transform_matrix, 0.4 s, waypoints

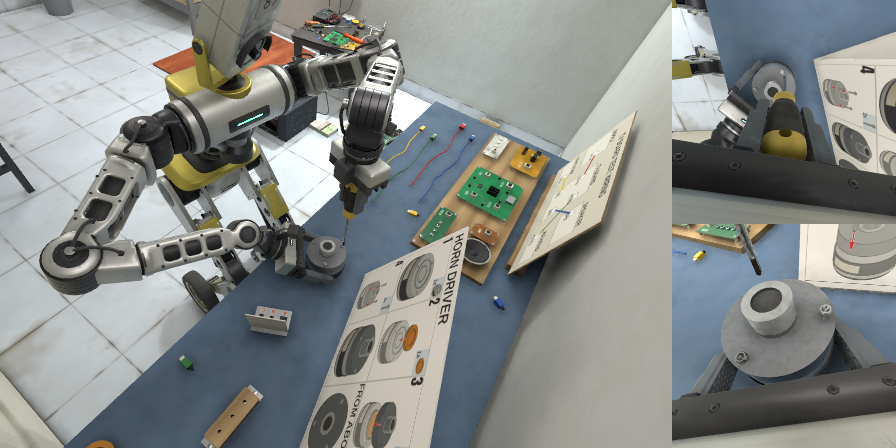R 439 -52 805, 56 66 -50, 76 -65 -1, 92. L 459 -19 1003, 0 0 -100, 99 -14 0, 33. Base. Camera 749 -440 1538, -39 51 -77, 71 69 10
right matrix: 0.328 0.761 0.559 0.439 0.378 -0.648 0.661 -0.052 0.866 -0.006 -0.500 0.805; gripper: 0.092
left matrix: 0.137 0.991 -0.001 0.459 0.991 -0.137 -0.003 -0.019 -0.003 -0.001 -1.000 1.003; gripper: 0.033
base: 0.000 0.000 0.000

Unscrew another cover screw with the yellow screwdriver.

right matrix: 0.329 0.761 0.560 0.440 0.379 -0.649 0.660 -0.052 0.865 -0.005 -0.502 0.804; gripper: 0.088
left matrix: 0.888 0.460 -0.003 0.454 0.460 -0.888 0.000 -0.014 -0.003 -0.001 -1.000 1.003; gripper: 0.018
